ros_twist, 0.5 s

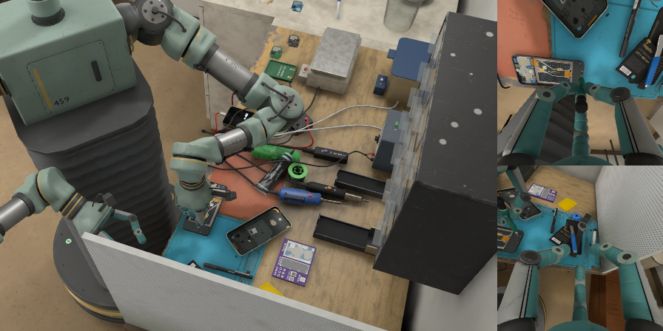R 411 -30 142, 71 50 -50, 49 -86 -15, 36, tips 0 -26 146, 23 13 147, -22 12 146. L 372 148 93, 1 0 -100, 98 -19 1, 6, tips 0 14 146, 9 -4 146, -8 -3 146. Base. Camera 1015 -79 1259, -50 29 -82, 48 87 1

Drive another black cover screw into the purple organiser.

right_twist: {linear: {x: 0.000, y: 0.000, z: 0.000}, angular: {x: 0.00, y: 0.00, z: 0.00}}
right_gripper: {position: 0.036}
right_thumb: {thumb_x: 0.000, thumb_y: 0.000, thumb_z: 0.000}
right_index: {index_x: 0.000, index_y: 0.000, index_z: 0.000}
right_middle: {middle_x: 0.000, middle_y: 0.000, middle_z: 0.000}
left_twist: {linear: {x: 0.001, y: -0.007, z: 0.000}, angular: {x: 0.00, y: -0.01, z: 2.13}}
left_gripper: {position: 0.034}
left_thumb: {thumb_x: 0.000, thumb_y: 0.000, thumb_z: 0.000}
left_index: {index_x: 0.000, index_y: 0.000, index_z: 0.000}
left_middle: {middle_x: 0.000, middle_y: 0.000, middle_z: 0.000}
cmd_vel: {linear: {x: 0.000, y: 0.000}, angular: {z: 0.000}}
